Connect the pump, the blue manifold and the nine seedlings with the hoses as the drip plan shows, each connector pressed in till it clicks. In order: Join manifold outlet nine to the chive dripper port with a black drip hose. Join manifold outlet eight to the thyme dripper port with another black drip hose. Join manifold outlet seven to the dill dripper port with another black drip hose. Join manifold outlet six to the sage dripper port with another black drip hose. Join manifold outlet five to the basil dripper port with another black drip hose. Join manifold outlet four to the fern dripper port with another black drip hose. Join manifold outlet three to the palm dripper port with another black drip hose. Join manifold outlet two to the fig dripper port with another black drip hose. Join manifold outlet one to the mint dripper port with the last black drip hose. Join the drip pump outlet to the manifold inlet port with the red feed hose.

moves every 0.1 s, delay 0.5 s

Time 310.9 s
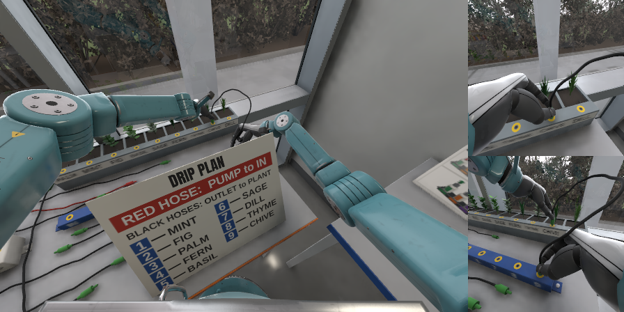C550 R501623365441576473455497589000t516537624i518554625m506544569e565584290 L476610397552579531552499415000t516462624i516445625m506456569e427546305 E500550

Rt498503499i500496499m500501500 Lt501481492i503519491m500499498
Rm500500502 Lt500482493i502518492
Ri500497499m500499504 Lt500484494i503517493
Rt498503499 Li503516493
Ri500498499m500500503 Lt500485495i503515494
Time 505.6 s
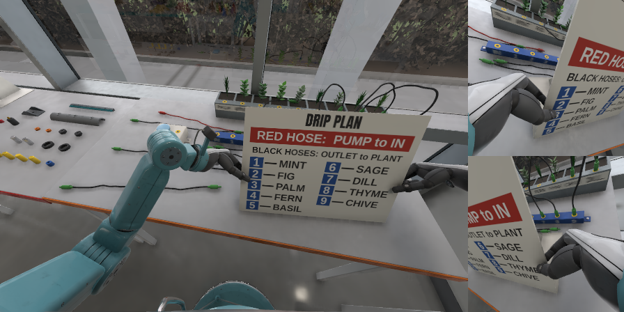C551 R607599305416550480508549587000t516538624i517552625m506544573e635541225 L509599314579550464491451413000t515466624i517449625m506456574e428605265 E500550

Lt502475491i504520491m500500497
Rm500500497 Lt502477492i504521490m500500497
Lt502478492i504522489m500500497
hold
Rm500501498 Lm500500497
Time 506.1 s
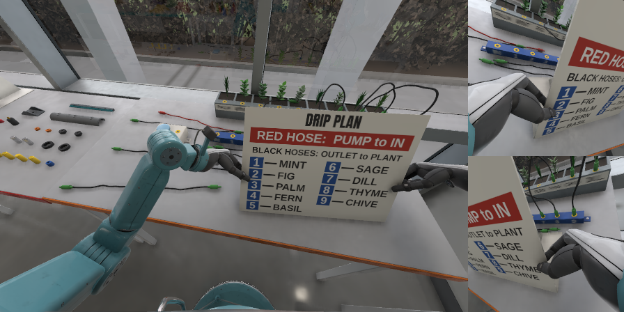C551 R607599305416550480508549587000t516540624i517552625m507544568e635541225 L509599314579550464491451413000t515464624i517451625m506456572e428605265 E500550

hold
hold
R503500496e499503495 L502499499m500500497
R505500493500501500500e500504491 L505499497500501500500e497497504
R508500489500502500500 L508500495500502500500e495495505
R509500486500502500500 L509500493500502500500e496495504
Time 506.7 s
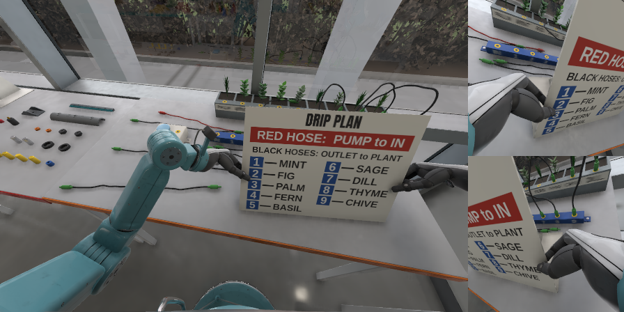C551 R607599305416550480508549587000t515539624i517551625m507544564e635541225 L509599314579550464492451413000t515462624i517450625m506456566e428605265 E500550

R510500483500502500500 L511500492500502500500
R512500482500502500500 L512500492500503500500
R512500481500503500500 L513499491500503500500e502498505
R512500482500503500500 L513500491500503500500e497495508
R511500483500502500500 L511500492e499496506
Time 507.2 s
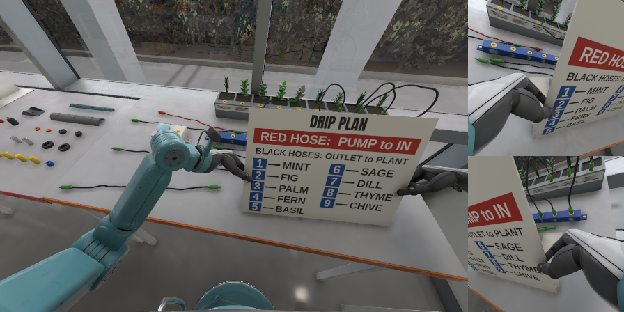C551 R610599301415550481510549586000t515539624i517551625m507545563e635543222 L511599313578550463490451413000t515462624i517450625m506456563e427604266 E500550

R510500484500502500500 L510500493500502500500
R508500487 L509499494500502500500
R506500491500501500500 L507500496
R503500495 L503500498500501499500
R501500498
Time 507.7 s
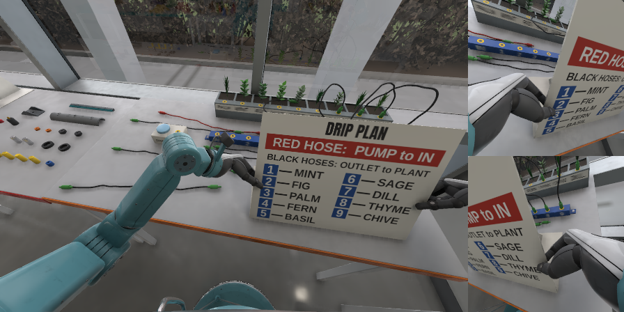C551 R615599292415550486514549586000t515539624i517551625m507545563e634543212 L518599308576550459486451414000t515462624i517450625m506456563e428602268 E500550

hold
hold
Rt501510497i502491496 Lt501488496i502511495m500499500
Rt500501500i500500501 Lt500499500i500501500m500500499
Rt500499500i500501500 Lt500501500i500499500m500501500
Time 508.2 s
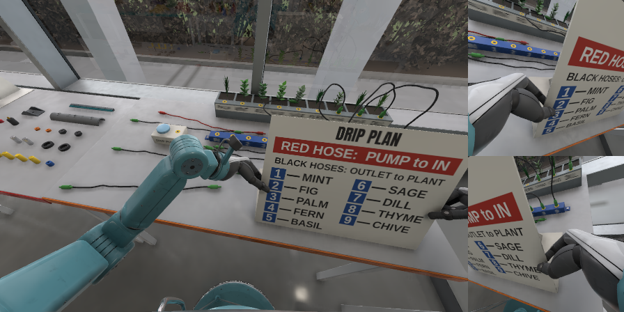C551 R618599287414550488516549586000t515539624i517551625m507545563e632543207 L521599305575550457484451414000t515462624i517450625m506456563e429602269 E500550

Rt500499500i500501500 Lt500502500i500499500m500501500
Rt500498500i500502499 Lt500502499i500499499
Rt500498499i499503499 Lt500502500i499496500
Rt500491500i499510500m500499504 Lt500507499i498483500m500500504
Rt500492500 Lt500509499i498481498m500500506
Rt500494501i499508501m500499508 Lt500506500i498484499
Rt500498500 Lt500501500i499495499
R505497501m500501504 L496497502i500502501m500500502
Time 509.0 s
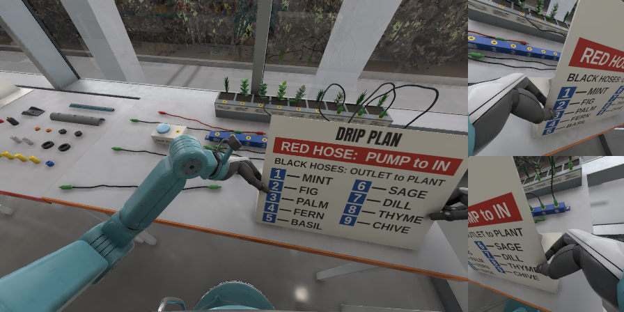C551 R618599287414550487516549586000t515537624i517554625m507545563e633543207 L521599305575550457484451414000t515465625i517450625m506457563e429602269 E500550

R513493502m500500502 L489492506m500500502
R520488503m500500502 L482488511m500500502
R526484504 L477485513m500500502
R522487504m499500502 L480487511m500500502
R511493502 L490493506m500500502
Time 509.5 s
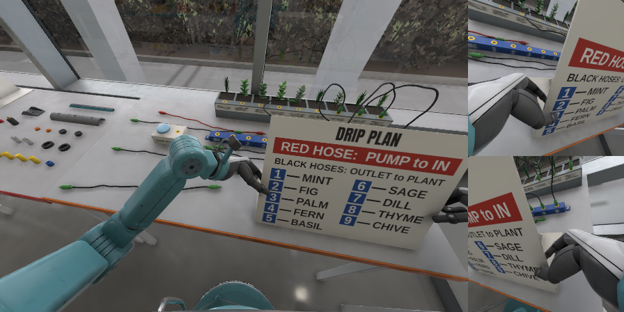C551 R618599287414550487516549586010t515529625i515564625m507543570e633543207 L521599305575550457484451414014t515473624i515432625m506457568e429602269 E500550

Lm500500502
R500500500m500500501 Lm500500502
hold
Lm500499502
hold
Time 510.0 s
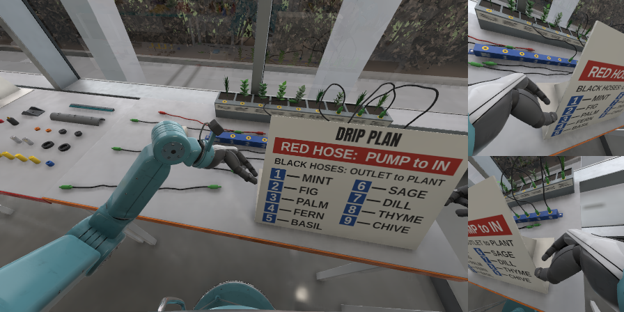C551 R628593288414550488516549586010t515529624i515565625m507543573e634543211 L512593310575550457484451414011t515472624i515435625m506457571e424599272 E500550

hold
L500501500
hold
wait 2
R505486500 L493493501501500501500
R509473502501499500500 L484487502502501502500
